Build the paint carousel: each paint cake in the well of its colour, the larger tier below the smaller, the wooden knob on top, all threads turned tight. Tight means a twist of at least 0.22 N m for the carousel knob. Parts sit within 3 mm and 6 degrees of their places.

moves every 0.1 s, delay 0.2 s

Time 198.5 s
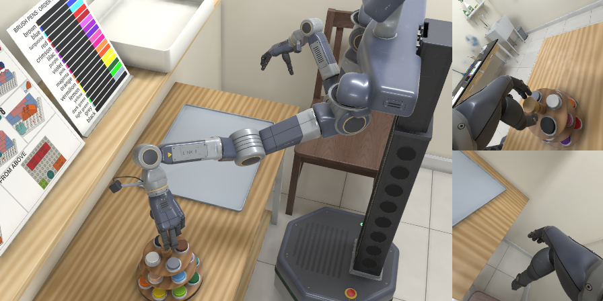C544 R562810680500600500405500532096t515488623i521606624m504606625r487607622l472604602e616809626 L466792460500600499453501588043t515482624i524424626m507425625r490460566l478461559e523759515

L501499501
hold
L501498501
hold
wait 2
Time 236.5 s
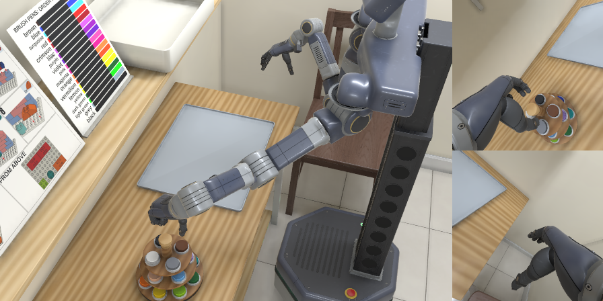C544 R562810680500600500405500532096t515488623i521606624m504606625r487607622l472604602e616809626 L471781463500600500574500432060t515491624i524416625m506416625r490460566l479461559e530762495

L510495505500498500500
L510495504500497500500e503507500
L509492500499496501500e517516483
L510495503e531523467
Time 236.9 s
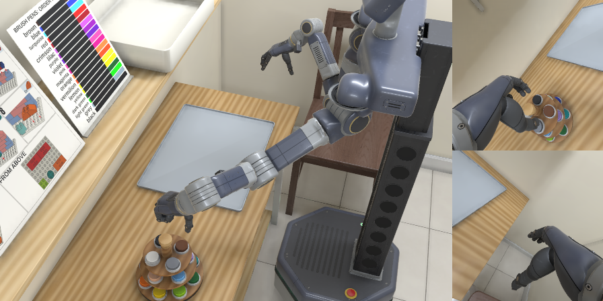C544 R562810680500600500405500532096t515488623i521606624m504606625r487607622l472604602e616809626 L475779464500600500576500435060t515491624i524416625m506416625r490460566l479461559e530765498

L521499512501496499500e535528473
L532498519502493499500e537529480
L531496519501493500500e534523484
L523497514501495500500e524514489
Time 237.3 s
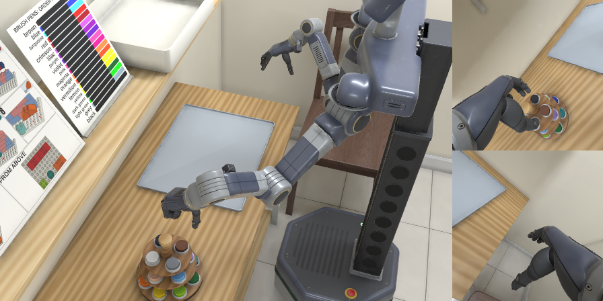C544 R562809680500600500405500532096t515488623i521606624m504606625r487607622l472604602e616809626 L481778467500600498579499439060t515491624i524416625m506416625r490460566l479461559e541775488

L512498507501497500500e512507494
hold
hold
L501499500
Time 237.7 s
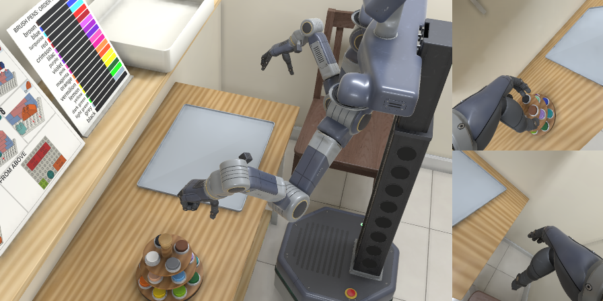C544 R563810680500600500405500532096t515488623i521606624m504606625r487607622l472604602e616809626 L490777473500600499584500446060t515491624i524416625m506416625r490460566l479461559e552782483

hold
hold
L502499500
L502499499
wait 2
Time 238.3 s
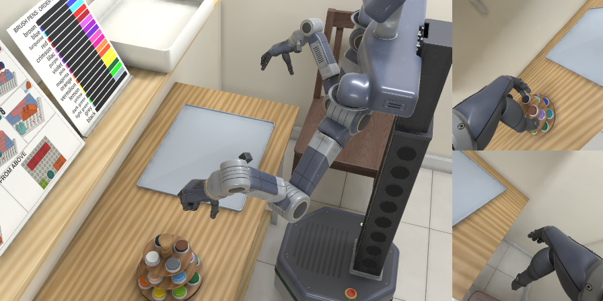C544 R562810680500600500405500532096t515488623i521606624m504606625r487607622l472604602e616809626 L491777472500600500584500446060t515491624i524416625m506416625r490460566l479461559e552782483

hold
hold
hold
hold
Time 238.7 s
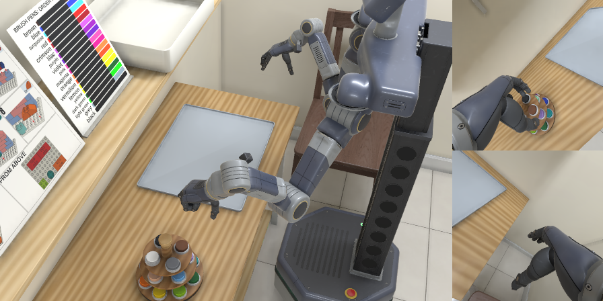C544 R562810680500600500405500532096t515488623i521606624m504606625r487607622l472604602e616809626 L491777472500600500584500446060t515491624i524416625m506416625r490460566l479461559e552782482

hold
hold
hold
hold
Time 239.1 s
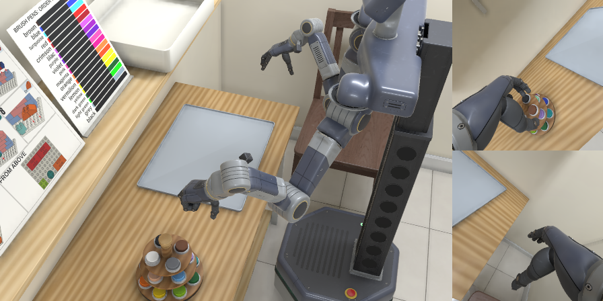C544 R562810680500600500405500532096t515488623i521606624m504606625r487607622l472604602e616809626 L491777472500600500584500446060t515491624i524416625m506416625r490460566l479461559e552782482

done
